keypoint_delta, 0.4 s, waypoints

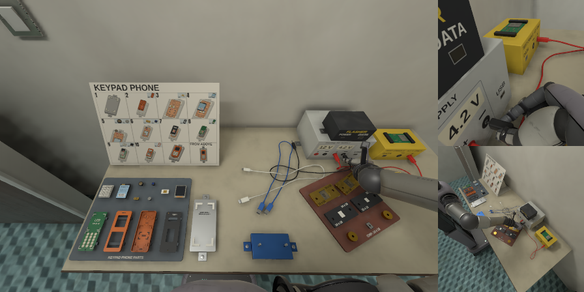R 472 545 357, -18 63 75, 97 23 4, 0, tips 9 32 104, 14 49 106, 5 38 53, -8 36 47. Base. Camera 587, 0 79 61, 100 0 0

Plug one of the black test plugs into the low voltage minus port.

R499500502495498499504500500t500498500i500501500m500500500r500500500 B500500500
